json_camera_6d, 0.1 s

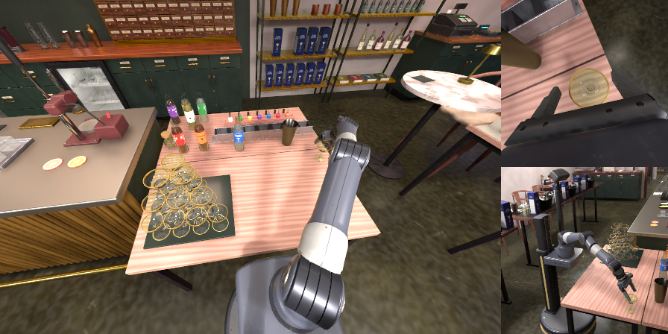R 436 -147 1003, -2 17 99, 100 -1 2, 99. Base. Head -7 48. Camera 777, 0 -67 -74
{"arm": {"position": [0.436, -0.147, 1.003], "rotation": [-0.018, -0.985, 0.171, 1.000, -0.014, 0.024], "gripper": 0.099}, "base": [0.000, 0.000, 0.000], "head": [-0.123, 0.837]}

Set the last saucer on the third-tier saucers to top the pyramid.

{"arm": {"position": [0.436, -0.144, 1.006], "rotation": [-0.018, -0.985, 0.172, 1.000, -0.014, 0.024], "gripper": 0.098}, "base": [0.000, 0.000, 0.000], "head": [-0.123, 0.837]}
